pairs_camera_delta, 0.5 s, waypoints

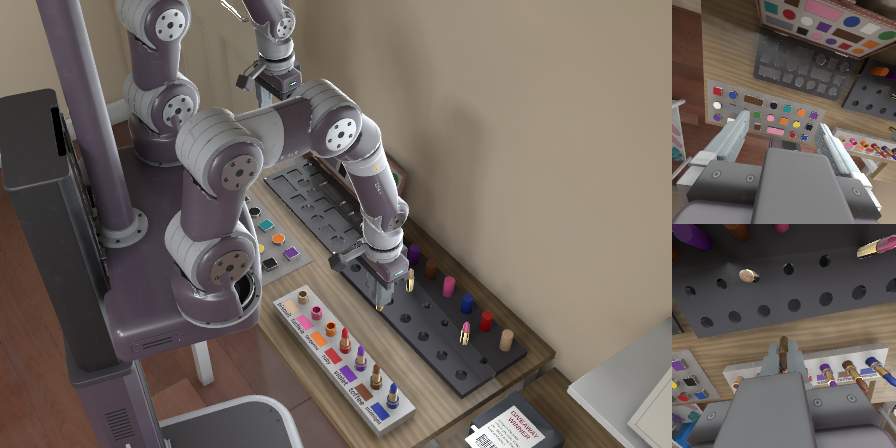R 83 133 1517, 1 71 71, 58 58 -58, 13. L -112 -217 1638, 1 70 71, 64 54 -55, 94. Base. Camera 1260, -1 -71 -71

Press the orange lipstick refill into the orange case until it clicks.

R: position x=-86 y=+22 z=-23 rotation rx=-0.6 ry=-0.3 rz=+0.3 grip=-13 | L: position x=+0 y=+0 z=+0 rotation rx=+0.1 ry=+0.1 rz=+0.3 | base forward=+0 left=+0 turn_left=+0.0
